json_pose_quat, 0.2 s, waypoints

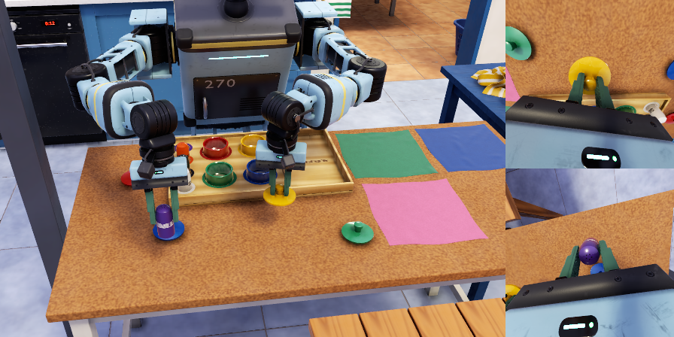R 695 -223 162, 26 0 -96, 1 -100 0, 35. L 588 44 124, 1 0 -100, -26 -97 0, 21. Base. Camera 1519 -158 838, -82 12 -57, 15 99 0
{"right": {"position": [0.695, -0.223, 0.162], "rotation": [0.000, -0.991, -0.002, -0.133], "gripper": 0.035}, "left": {"position": [0.588, 0.044, 0.124], "rotation": [0.000, 0.991, -0.130, 0.006], "gripper": 0.021}, "base": [0.000, 0.000, 0.000]}

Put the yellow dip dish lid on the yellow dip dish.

{"right": {"position": [0.695, -0.222, 0.161], "rotation": [0.000, -0.991, -0.002, -0.132], "gripper": 0.029}, "left": {"position": [0.573, 0.079, 0.131], "rotation": [0.001, 0.991, -0.135, 0.004], "gripper": 0.014}, "base": [-0.001, 0.000, 0.000]}
